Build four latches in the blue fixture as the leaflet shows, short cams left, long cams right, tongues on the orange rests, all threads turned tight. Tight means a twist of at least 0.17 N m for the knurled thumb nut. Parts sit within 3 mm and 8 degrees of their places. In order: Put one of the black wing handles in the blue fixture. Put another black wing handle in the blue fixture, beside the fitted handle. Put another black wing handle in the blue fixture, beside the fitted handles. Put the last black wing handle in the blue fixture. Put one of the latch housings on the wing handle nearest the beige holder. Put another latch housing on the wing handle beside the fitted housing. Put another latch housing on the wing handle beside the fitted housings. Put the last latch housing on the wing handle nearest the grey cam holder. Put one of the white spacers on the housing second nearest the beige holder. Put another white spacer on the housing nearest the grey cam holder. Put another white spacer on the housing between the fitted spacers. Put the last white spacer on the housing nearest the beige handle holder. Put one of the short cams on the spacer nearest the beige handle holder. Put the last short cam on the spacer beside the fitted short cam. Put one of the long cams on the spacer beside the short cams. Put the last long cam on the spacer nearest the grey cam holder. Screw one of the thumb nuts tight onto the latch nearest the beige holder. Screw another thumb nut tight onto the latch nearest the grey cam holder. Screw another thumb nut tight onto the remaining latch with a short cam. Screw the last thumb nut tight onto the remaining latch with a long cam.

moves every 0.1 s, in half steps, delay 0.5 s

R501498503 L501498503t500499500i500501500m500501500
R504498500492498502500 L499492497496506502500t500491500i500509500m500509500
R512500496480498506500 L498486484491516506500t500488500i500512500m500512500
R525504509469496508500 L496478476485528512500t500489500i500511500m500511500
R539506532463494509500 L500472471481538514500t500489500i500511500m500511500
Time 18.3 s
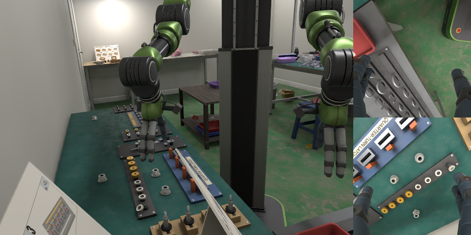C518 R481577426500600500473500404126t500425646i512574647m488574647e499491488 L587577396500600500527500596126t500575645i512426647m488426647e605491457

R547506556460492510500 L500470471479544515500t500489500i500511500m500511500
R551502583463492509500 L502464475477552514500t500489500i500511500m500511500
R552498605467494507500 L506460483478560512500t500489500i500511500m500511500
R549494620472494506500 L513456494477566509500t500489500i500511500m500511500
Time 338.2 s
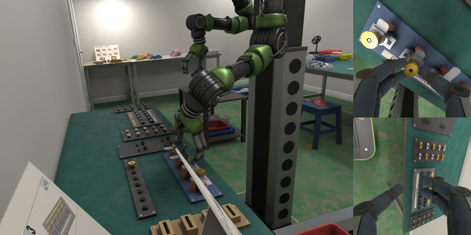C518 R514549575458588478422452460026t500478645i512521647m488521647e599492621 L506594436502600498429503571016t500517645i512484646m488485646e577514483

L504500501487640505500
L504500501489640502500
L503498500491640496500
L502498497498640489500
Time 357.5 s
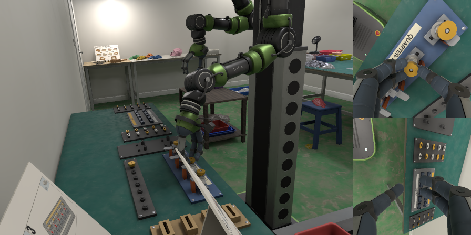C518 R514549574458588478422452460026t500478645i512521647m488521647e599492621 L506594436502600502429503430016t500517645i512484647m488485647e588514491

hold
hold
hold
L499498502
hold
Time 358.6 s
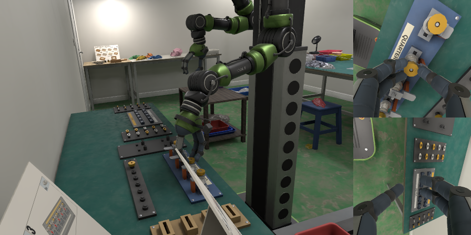C518 R514549575458588478422452460026t500478645i512521647m488521647e599492621 L506594436501600501424502435016t500517645i512484646m488485647e588514491

L503498500500464500500t500501500i500499500m500499500
L503498500500432500500t500502500i500498500m500498500
L503498500500400500500t500503499i500496499m500496499
L501498498500380500500t500503500
L502500497498368499500t500502500i500497500
L500498497497360500500m500497500
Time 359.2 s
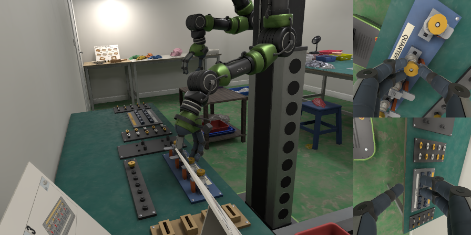C518 R514549575458588478422452460026t500478645i512521647m488521647e599492621 L506594435501600501426502433017t500518645i512484647m488484647e588514491

L503498500498358499500
L502498501498356499500i500499500
L503500502500356497500
L503500502501356498500
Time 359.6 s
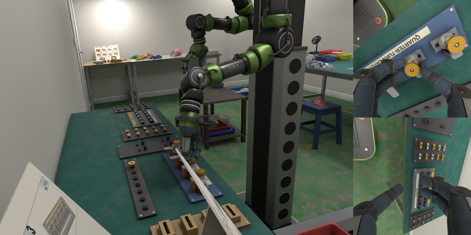C518 R514549575458588478422452460026t500478645i512521647m488521647e599492621 L506594436501600503473503404024t500521645i512480646m488481646e586514489

L503498502501356498500t500501500
L502498504502358501500
L504498505501358506500
L505500506500358514500
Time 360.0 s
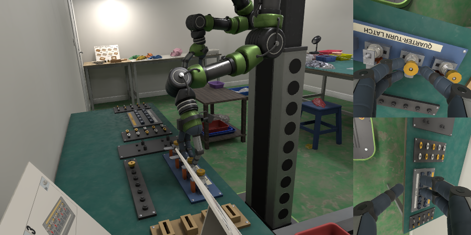C518 R514549575458588478422452460026t500478645i512521647m488521647e599492621 L506594435498600501553502415026t500522645i512479647m488478646e575514484

L505500506500356514500
L504498505505356511500
L500498503509358501500
L499498502515358493500
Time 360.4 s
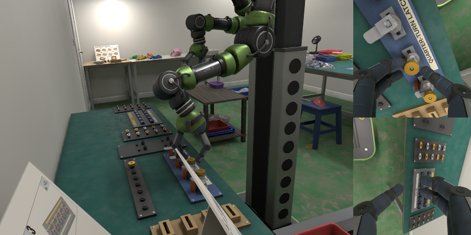C518 R514549574458588478422452460026t500478645i512521647m488521647e599492621 L506594436496600499598503483027t500523645i512479646m488478646e565512479

L497498500516358491500
L497498500511358495500
L499498502507358497500
L500498503503358500500
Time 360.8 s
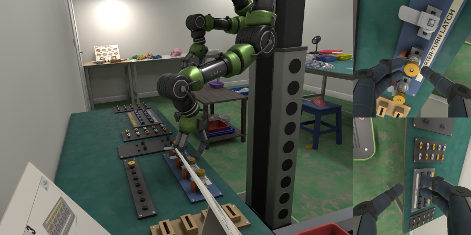C518 R514549575458588478422452460026t500478645i512521647m488521647e599492621 L506594436492599494578510562027t500523645i512479646m488478646e565512476

L499498502502356501500
L500498500499356502500
L500500500499356502500
L501498498499358502500
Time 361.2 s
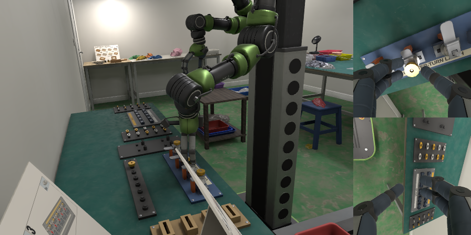C518 R514549574458588478422452460026t500478645i512521647m488521647e599492621 L506594436500600497507503600027t500523645i512479646m488478646e566512474

L501498498499362502500
L500498497497368500500
L500500497496378502500
L500498497496388502500
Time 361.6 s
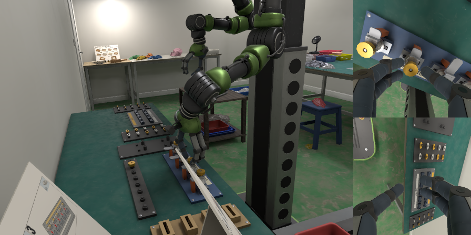C518 R514549574458588478422452460026t500478645i512521647m488521647e599492621 L506594436502600499430502571027t500523645i512479646m488478646e575514481

L498498499496414502500
L498498499496448502500
hold
hold
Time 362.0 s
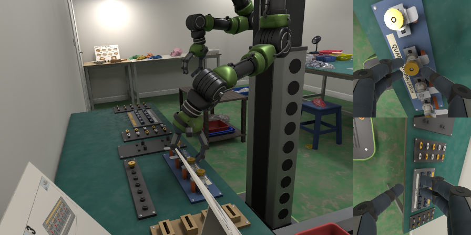C518 R514549575458588478422452460026t500478645i512521647m488521647e599492621 L506594436503600502400503499027t500523645i512479646m488478646e584514489

hold
hold
hold
hold
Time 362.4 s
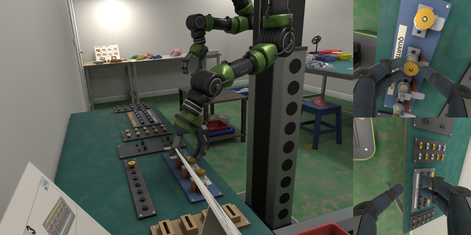C518 R514549575458588478422452460026t500478645i512521647m488521647e599492621 L506594436501600501411502454027t500523645i512479646m488478646e588514491

hold
L502500501
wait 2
Lt500496500i500505500m500505500
hold
Lt500496500
Lt500496500i500505500m500505500
Lt500496500i500505500m500505500
Lt500497499i500503499m500503499
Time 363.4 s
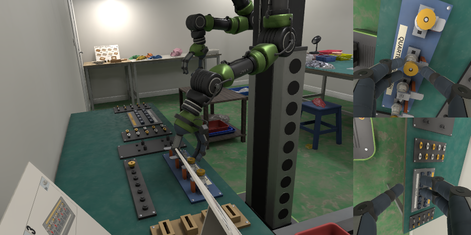C518 R514549575458588478422452460026t500478645i512521647m488521647e599492621 L506594436501600501412502453027t500523645i512479646m488478646e588514492

Lt500489495i500508496m500508496
Lt500482491i500514494m500514494
Lt500480491i500515494m500515494
Li500516494
Lt500487495i500514495
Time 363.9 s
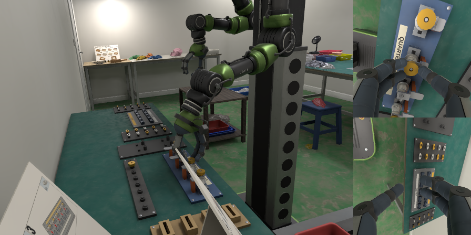C518 R514549575458588478422452460026t500478645i512521647m488521647e599492621 L506593436501600501412502453018t500518646i512484647m488483647e588514492

Lt500487495i500513495
L504506501501516498500t500486494m500512495
L503508502501546498500
L503508502501578498500
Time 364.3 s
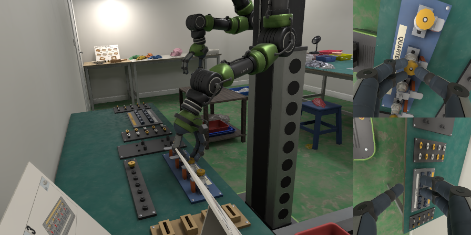C518 R514549575458588478422452460026t500478645i512521647m488521647e599492621 L505593436501600500412501453007t500511642i512486646m488487645e588514492

L502508504501606498500
L502508504501622498500
L502508504503630500500
L502508504503634500500
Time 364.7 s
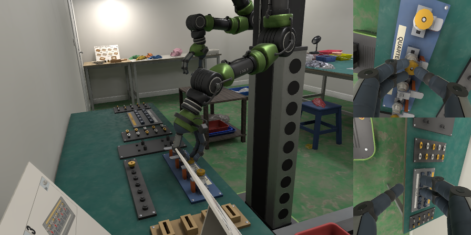C518 R514549575458588478422452460026t500478645i512521647m488521647e599492621 L505593435501600500410501457007t500512642i512487645m488488645e588514492

L502508504503636500500
L503508502503636500500
L503508502503636500500
L503508502503636500500
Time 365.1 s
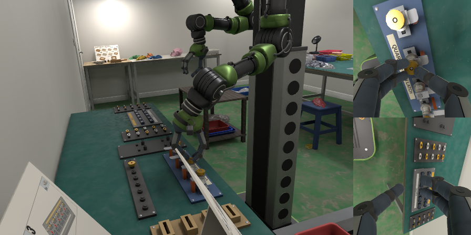C518 R514549575458588478422452460026t500478645i512521647m488521647e599492621 L506593436502600499401502515007t500511642i512487646m488487645e585514490

L503506502501636498500
L503506502498636499500
L504506501493636503500
L504508501491636506500
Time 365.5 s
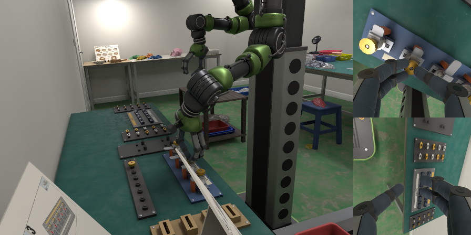C518 R514549575458588478422452460026t500478645i512521647m488521647e599492621 L506593436501600498440502580007t500511642i512487646m488487645e577514482

L504508501488636506500
L504508501489636502500
L501508498492636494500
L500508497497636490500
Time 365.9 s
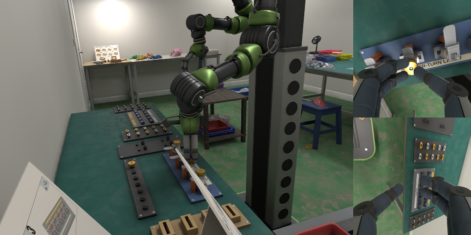C518 R514549575458588478422452460026t500478645i512521647m488521647e599492621 L506593436498600497515503599007t500511642i512487646m488487646e568512475

L500506497500636486500
L500506497503636485500
L500506497501636488500
L501508498500636493500
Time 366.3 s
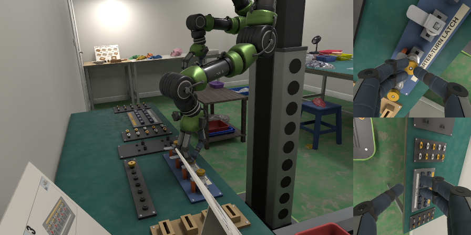C518 R514549575458588478422452460026t500478645i512521647m488521647e599492621 L507593436491600495580510559007t500510642i512486646m488487646e566512475

L501508498500636497500
L501508498498636499500
L501508498500636500500
L501508498499636502500
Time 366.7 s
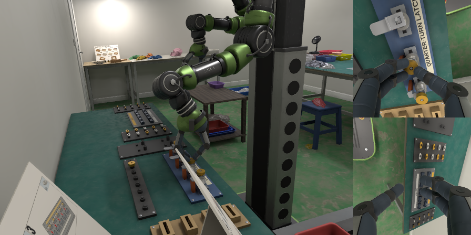C518 R514549575458588478422452460026t500478645i512521647m488521647e599492621 L506593436496600500599504484007t500511642i512487646m488487646e564512477

L500508500499636502500
L500508500499636502500
L500508500499634502500
L500508500499628502500
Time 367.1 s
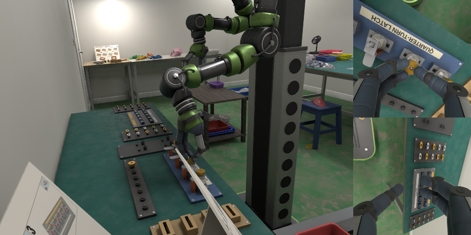C518 R514549575458588478422452460026t500478645i512521647m488521647e599492621 L506593435499600502558502419007t500511642i512487646m488487645e570514482

L502508501499614502500
L500508500499592502500
L500506500499558502500
hold
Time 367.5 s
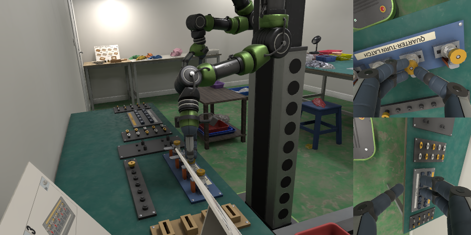C518 R514549575458588478422452460026t500478645i512521647m488521647e599492621 L506593435501600503484503401007t500511642i512487646m488487645e582514487

hold
hold
hold
L500500500
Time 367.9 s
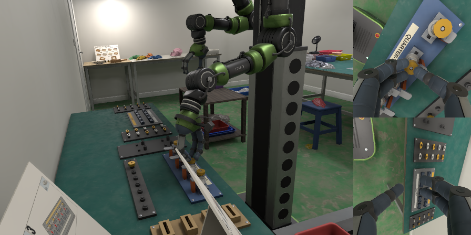C518 R514549575458588478422452460026t500478645i512521647m488521647e599492621 L506593436502600502429503430007t500511642i512487646m488487646e588514491

hold
hold
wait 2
L500500500
hold
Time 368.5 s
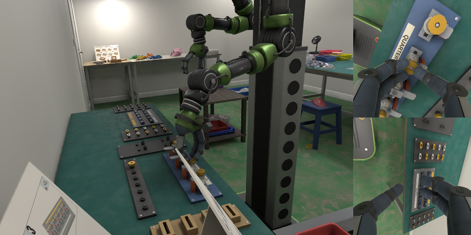C518 R514549575458588478422452460026t500478645i512521647m488521647e599492621 L506593436502600501424502435007t500511642i512487646m488487646e588514491

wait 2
L500504500500498500500t500489495i500512495m500511495
L500506500t500497499i500505498m500504498
L500508500500496500500t500508502i500496500m500495500
L500508500500492500500t500512503i500492501m500491501
L503506500500468500500t500514504i500491501m500490501
L503506500500440500500t500515504i500492501
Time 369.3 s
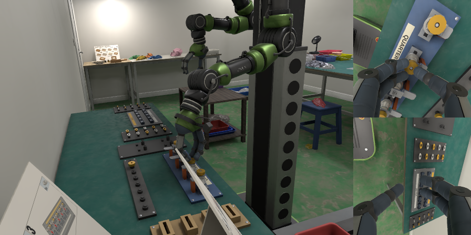C518 R514549575458588478422452460026t500478645i512521647m488521647e599492621 L506593436502600501424502435007t500511642i512487646m488487646e588514491

L501502498500410500500t500510502i500497500m500497500
L501498498500392500500t500501500
L502498497498382499500t500498500m500501500
L501496498498378499500t500496499
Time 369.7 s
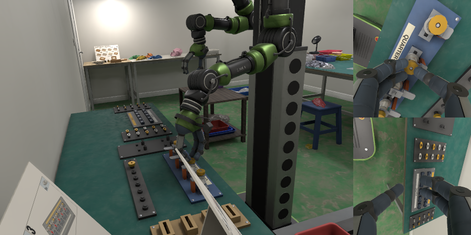C518 R514549575458588478422452460026t500478645i512521647m488521647e599492621 L506593436501600501425502433011t500512642i512484646m488484645e588514491

L501498498498378499500
L501498498498380499500
L503498500498390499500
L502498501500406497500
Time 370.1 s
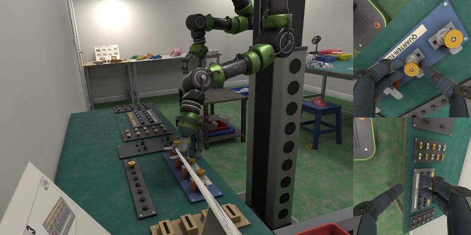C518 R514549574458588478422452460026t500478645i512521647m488521647e599492621 L506594436501600503461503408033t500527646i512477647m488477646e586514490

L502498501500438497500
L502500501501468498500
hold
hold
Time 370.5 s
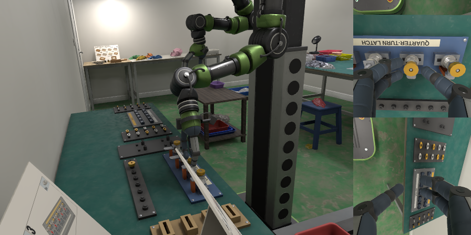C518 R514549575458588478422452460026t500478645i512521647m488521647e599492621 L506594435499600502530503405029t500523645i512478646m488478646e577514485

L500498500500500500500
hold
Lt500496500i500505500m500504500
hold
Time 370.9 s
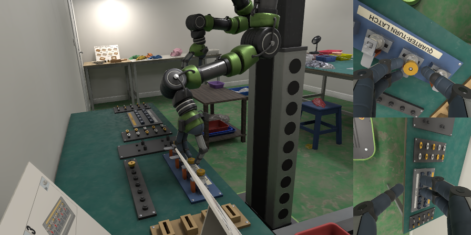C518 R514549574458588478422452460026t500478645i512521647m488521647e599492621 L507594435499600501567502426029t500523645i512478646m488478646e571514482

L502500501t500496500m500504500
Lt500496500i500505500m500504500
Lt500496500i500505500m500504500
Lt500498500i500501500m500504500
Lt500496499i500503499m500503499
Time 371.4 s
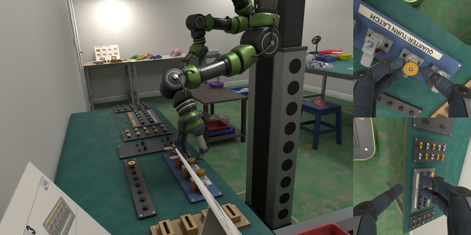C518 R514549575458588478422452460026t500478645i512521647m488521647e599492621 L507594435499600501568502427027t500523645i512478646m488479646e570514482

Lt500488495i500509496m500508497
Lt500482492i500514494m500513495
Lt500487494i500511496m500510496
Lt500488495i500512496m500511496
Lt500492497m500509497
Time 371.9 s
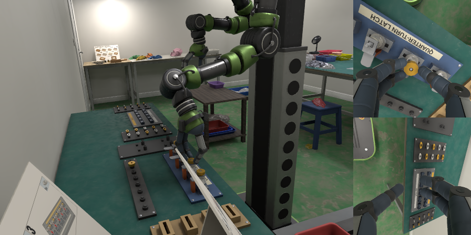C518 R514549575458588478422452460026t500478645i512521647m488521647e599492621 L507594435499600501568502427018t500518646i512483647m488483647e571514482

Li500508497m500506498
Lt500493498i500508497m500506498
L502504501500510500500t500492497i500509497m500507497
L502506501500526500500t500491497
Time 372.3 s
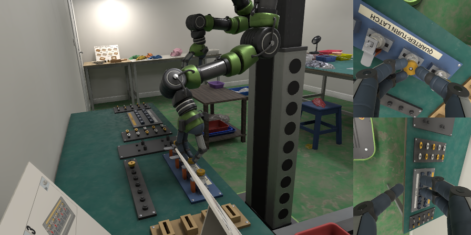C518 R514549575458588478422452460026t500478645i512521647m488521647e599492621 L506593435499600501568502427007t500511642i512486645m488487645e571514482

L502506501500548500500t500490496i500510496m500508497
L500506500502564501500
L500506500502574501500t500489495i500511495m500510496
L500506500500578500500
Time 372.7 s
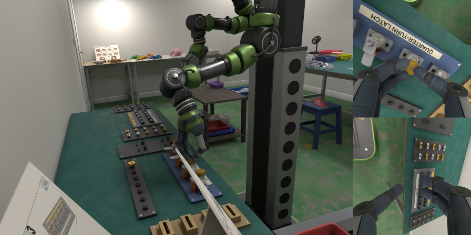C518 R514549575458588478422452460026t500478645i512521647m488521647e599492621 L506593435499600501568502426007t500511642i512487645m488488645e571514482

L500506500500580500500t500487494i500513495m500511495
L500506500500582500500
L500506500500582500500
L500506500500582500500
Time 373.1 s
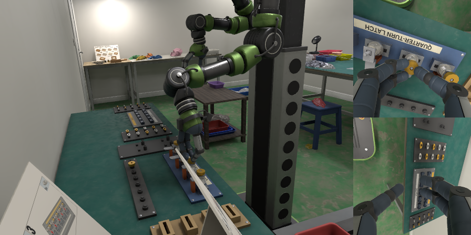C518 R514549575458588478422452460026t500478645i512521647m488521647e599492621 L506593435499600501545502411007t500511642i512487646m488488645e574514484

L500506500502578501500
L500506500502570501500
L500506500500554500500
hold
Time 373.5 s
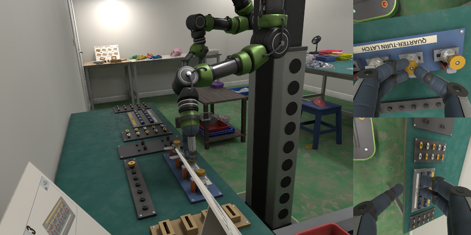C518 R514549575458588478422452460026t500478645i512521647m488521647e599492621 L506593435500600502501502400007t500511642i512487646m488488645e580514487

L500506500
hold
hold
L500506500502522501500
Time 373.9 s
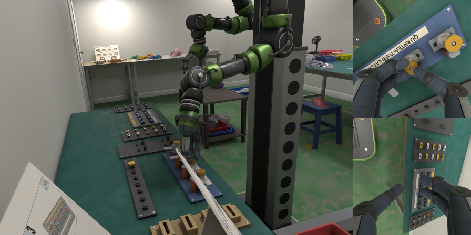C518 R514549575458588478422452460026t500478645i512521647m488521647e599492621 L506593435501600502456502410007t500511642i512486646m488487645e586514490

L500506500502540501500
L500506500502556501500
L502506501500558500500
L500506500500542500500
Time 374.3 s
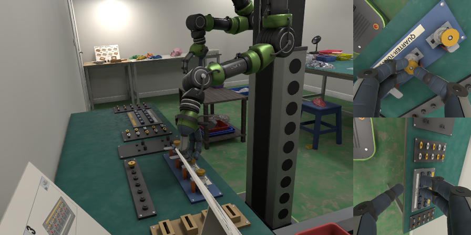C518 R514549575458588478422452460026t500478645i512521647m488521647e599492621 L506593435501600501451501413007t500511642i512486646m488487645e587514490

L500506500500524500500
hold
hold
hold
